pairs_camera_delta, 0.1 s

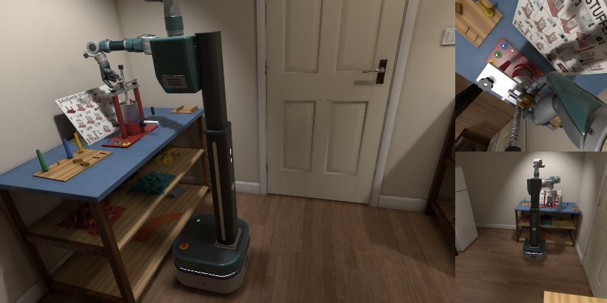R -636 -398 1574, 84 55 4, -49 71 50, 36, tips 16 21 124, 24 72 125, 7 73 124, -10 43 56, -22 41 51. Base. Camera 1349, -7 -90 -43

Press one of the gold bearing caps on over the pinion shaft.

position x=-23 y=-14 z=-1 rotation rx=+0.0 ry=-0.1 rz=+0.0 grip=-2 thumb thumb_x=-1 thumb_y=+1 thumb_z=+1 index index_x=+0 index_y=+0 index_z=+0 middle middle_x=+0 middle_y=-2 middle_z=+1 ring ring_x=+0 ring_y=-1 ring_z=+3 little little_x=+0 little_y=-1 little_z=+3 | base forward=+0 left=+0 turn_left=+0.0
